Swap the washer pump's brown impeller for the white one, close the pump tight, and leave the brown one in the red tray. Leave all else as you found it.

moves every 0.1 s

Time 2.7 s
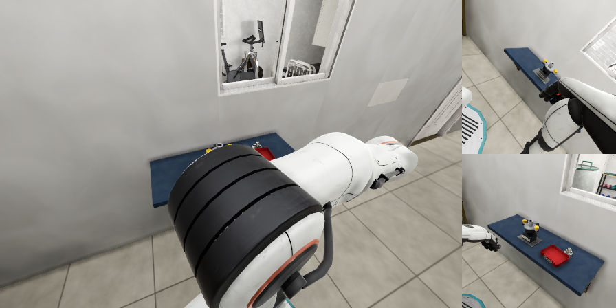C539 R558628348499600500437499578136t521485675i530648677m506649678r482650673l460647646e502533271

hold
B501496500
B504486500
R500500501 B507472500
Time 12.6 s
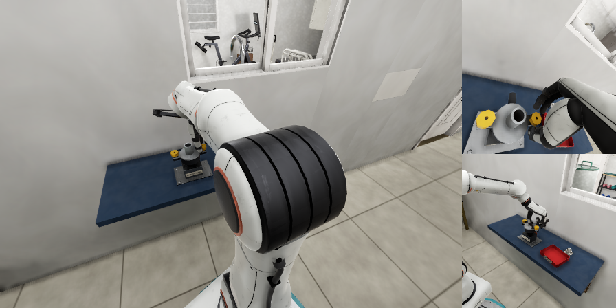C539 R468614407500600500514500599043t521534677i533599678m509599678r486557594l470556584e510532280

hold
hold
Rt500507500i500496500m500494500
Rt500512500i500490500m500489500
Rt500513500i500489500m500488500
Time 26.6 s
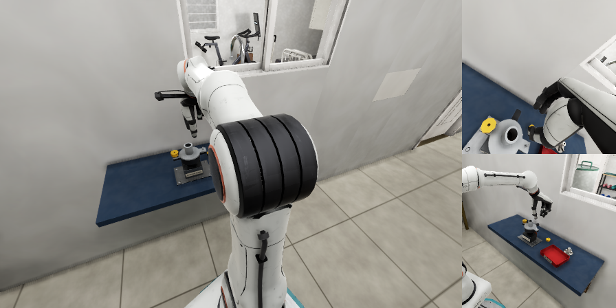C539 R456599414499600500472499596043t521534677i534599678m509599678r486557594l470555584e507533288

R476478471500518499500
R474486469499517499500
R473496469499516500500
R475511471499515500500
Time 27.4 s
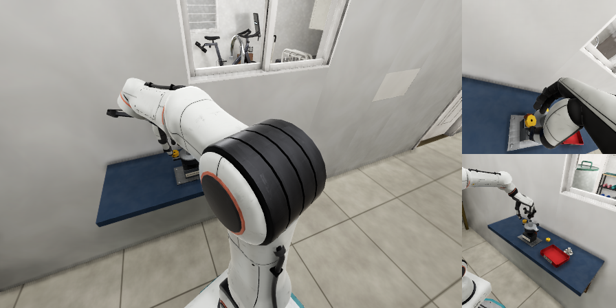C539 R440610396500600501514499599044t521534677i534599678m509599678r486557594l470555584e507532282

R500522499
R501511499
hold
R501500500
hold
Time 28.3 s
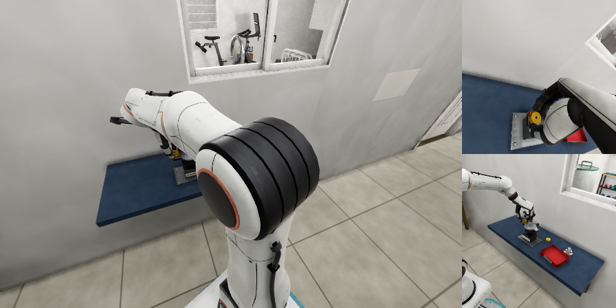C539 R440615396500600500515500599027t521543677i534592679m509590679r486557594l470555584e506532284

Rt500511499i500487499m500488499
Rt501509497i499494498m500497498r500501499l500500499
Rt502523491i498489495m499491494r500500496l500501497
Rt504536485i496483493m499485491r500500496l501501496
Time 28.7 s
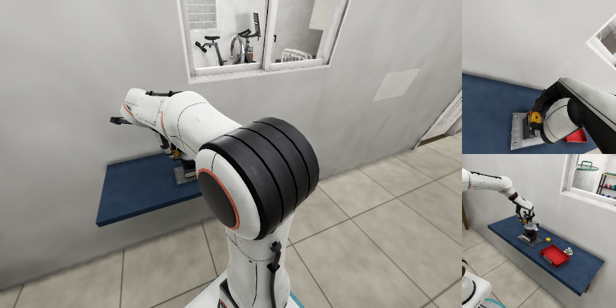C539 R440615396500600500515500599022t521545676i534589678m509588677r486557591l470556582e506532284

Ri497482493r500500496l501501496
R501498500500494500500t504536486i497480493m499484493r500500496l501501497
R501499500500484500500r500500496l501501497
R500499500499477500500r500501496l500501497
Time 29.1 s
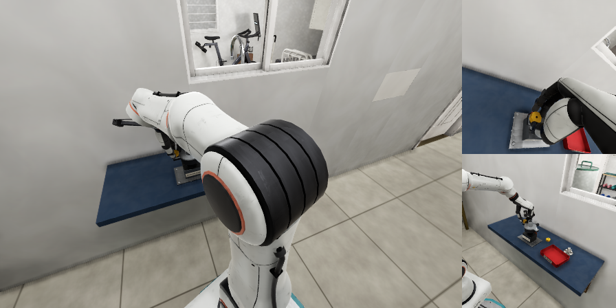C539 R440615396500600500499500600021t521546676i535589678m508587677r486557586l470557578e507532282

R501499500499474500500m500484493r500501496l500501497
R501499499500474500500
R501500499501475501500r499501496l500501497
R501500500500475501500
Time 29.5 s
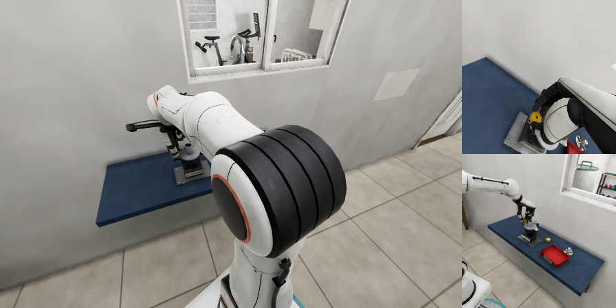C539 R440615396501600500460500592021t521546676i535589678m508587677r486558582l469559574e509532280

R501500500499476500500
R500500500500477500500r500502499l500500499
R500501499500476501500
R501501499499475501500
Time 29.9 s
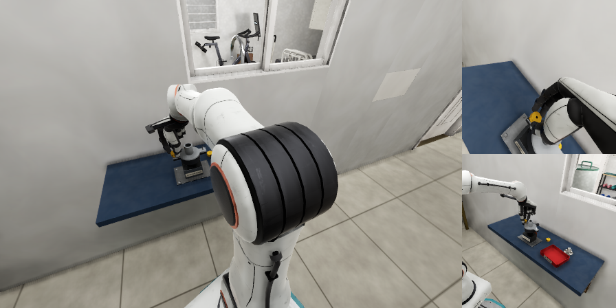C539 R440615396501600501430500571021t521546676i535589678m508587677r486560580l469559573e509532282

R500501500499482500500t505536486r499502499
R500501500499492500500
hold
hold
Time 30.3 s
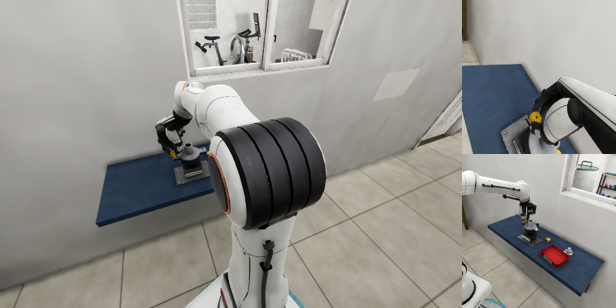C539 R440615396500600500422500562021t522546676i535589678m508587677r485561580l469559573e508532285

R500500499t503526491i497486496m500489496
R500500499500500500500t501508498i499496499m500497499
Rt500499500i500501500m500501500
R500500499t500499500i500501500
Rt500499500i500502500m500502500
Rt500499500i500502500m500502500
R500500499500501500500t500494500i500506500m500507500r500499502l500499502
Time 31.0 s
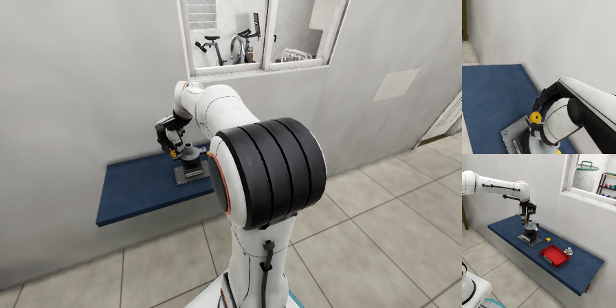C539 R440615396500600500422500562028t521542676i535592678m508590677r485561580l469559573e508532285

R501499501500507500500t500489500i499508500m500512500r501496505l501497504
R502499504500515500500t500492500i499506500m501509500r500497509l501499504
R500499506500518500500m501504500l501498507
R499499508501519500500r500500504
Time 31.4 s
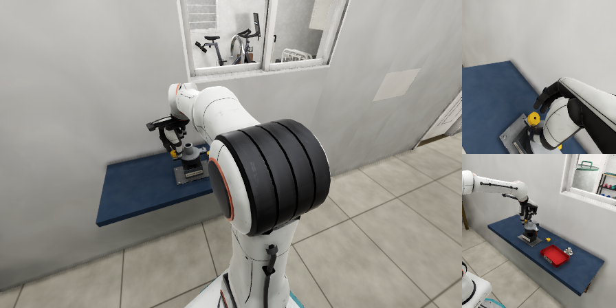C539 R440615398500600499437501578045t521533676i534599678m509600677r486558589l469556580e508532284

R500498508501519500500m500499500r500500503l500500504
R502498508501518500500r500500503l501500503
R504498513501518500500t500501500r500500503
R504498520501517500500t500503500r500500503
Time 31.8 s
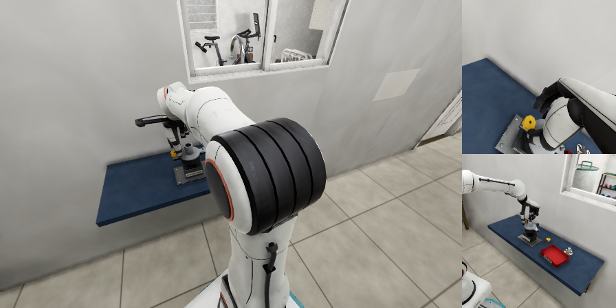C539 R441615403500600499462501592051t520527677i534599678m509599677r486557592l470556584e507532284

R497499521501511500500t500507500l500500501
R487499518t503511499
R480499507501501499500t506510499
R478499495t510508499
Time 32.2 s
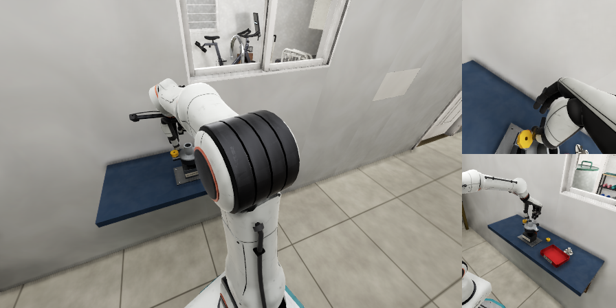C539 R436615408501600500467500595037t516541675i534599678m509599677r486557594l469556584e503533290

R483499484t511501501
R494499478t508495501
R506500478t504492502
R515500483t500489502
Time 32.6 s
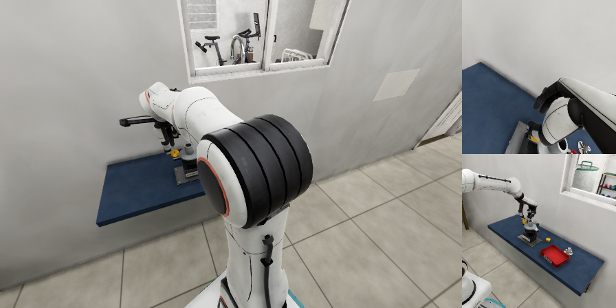C539 R434615401500600501468499595036t530542676i534599678m509599677r486557594l469556584e505533286

R520500493t495489502
R522500503t491489501
R518501513t489495501
R509501520t489502500
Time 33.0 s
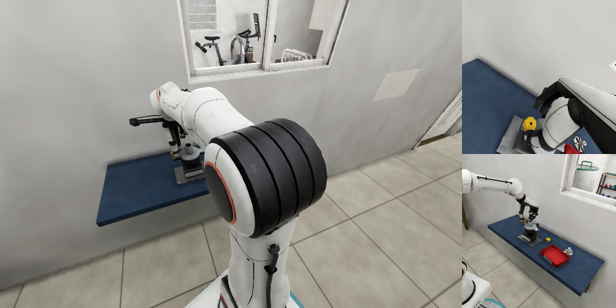C539 R441614403500600500468500595057t523521678i534599678m509599677r486557594l469556584e507532284

R498501522t492508499
R488501518t497513498
R481500507t503513499
R478500496t508512499
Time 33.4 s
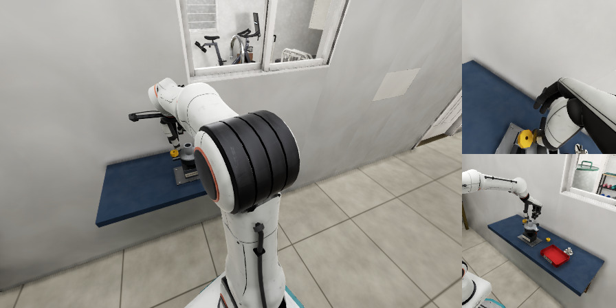C539 R436614408501600500467500594041t510537675i534599678m509599677r486557594l469556584e503533290

R484500485t511506500
R493500477t512498501
R505500477t508491502
R515500482t504484504
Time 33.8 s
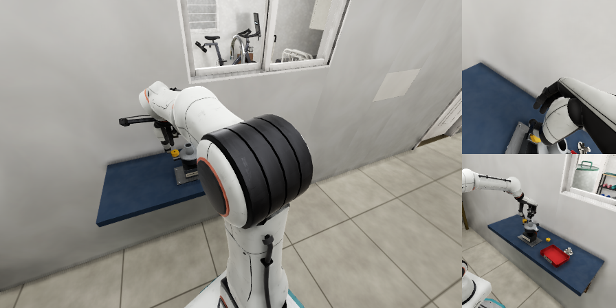C539 R434614401500600501468499595032t529546674i534599678m509599677r486557594l469556584e505533286

R521501493t497482504
R523501503t492484503
R519503513t490489502
R510503520t489498500
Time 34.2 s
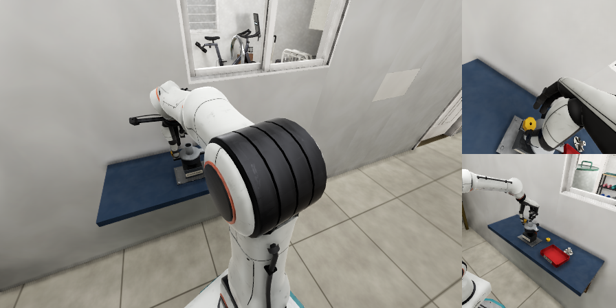C539 R441614403500600500468500595057t525520678i534599678m509599677r486557594l469556584e507532284

R498502521t491506499
R488501518t494513499
R481501508t501514499
R479500496t506512499
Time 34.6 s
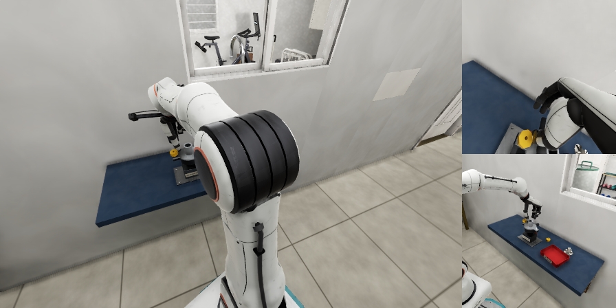C539 R436614408501600500467501594043t510535676i534599678m509599677r486557594l469556584e503533290

R484500484t510507500
R493500477500500501500t511498501
R504501477500494501500t508491502
R512501481500486500500t502486503
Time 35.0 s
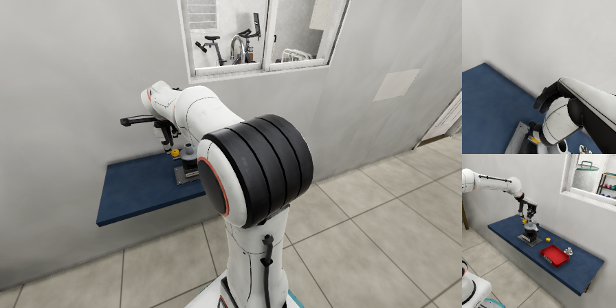C539 R434614400500600500461500592036t528541675i534599678m509599677r486557594l469556584e505533286

R516501491500482500500t498488502
R518501500500481500500t493490502
R516501501499481500500t493496500
R513500496499480500500t493501500
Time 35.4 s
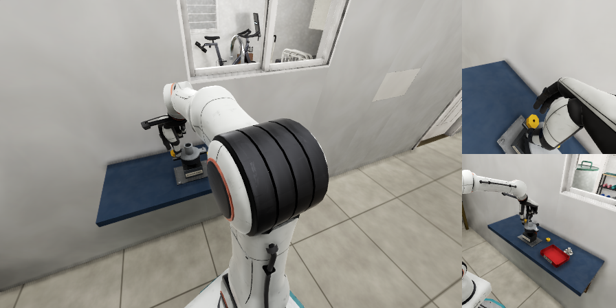C539 R440614399500600500437500578049t522529677i534599678m509599677r486557594l469556584e508532284

R506500491500480500500t496503499
R500499490500482500500t499504499
R499499494499489500500t501504500
R500499498499496501500t501502500
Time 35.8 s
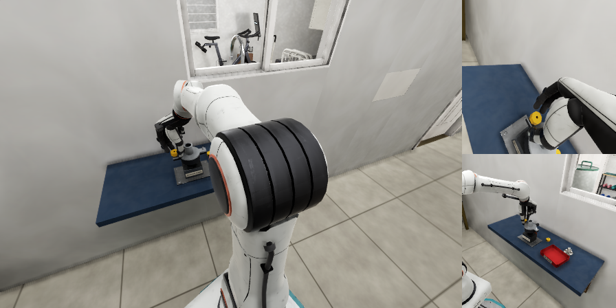C539 R440614396500600500422500562045t521533677i534599678m509599677r486557594l469556584e508532285

hold
R500500500500500500500
hold
Rt500503500i500497500m500499501
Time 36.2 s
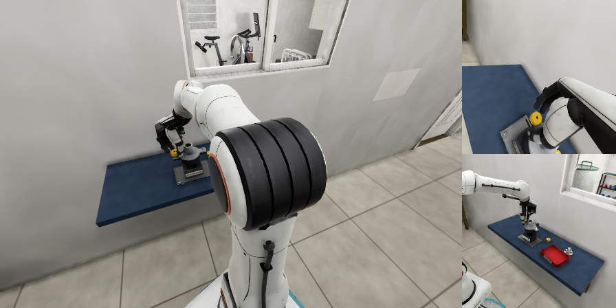C539 R440614396500600500421500562044t521533677i534599678m509599677r486557594l469556584e508532285

R501499499t500508500i500492500m500493501
Rt500512500i500488500m500488500
Rt500512500i500487500m500487500
Rt500511500i500492500m500493500
